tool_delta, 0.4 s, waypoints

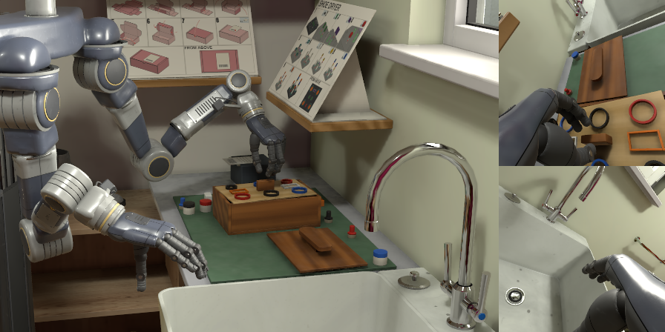R -132 566 1312, 34 94 -6, 93 -34 -14, 96, tips 15 -12 123, 21 106 124, 4 106 125, -13 107 122, -28 104 102. L 45 568 2015, 0 100 -1, -71 1 70, 24, tips 15 -28 124, 24 -67 125, 6 -67 125, -10 -40 66, -21 -39 60. Base. Camera 1557, 0 27 96, 100 -1 0

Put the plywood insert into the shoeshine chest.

R500500500 L500498505499500541501t500500500i500500500m500500500r500499500l500500501 B500500500
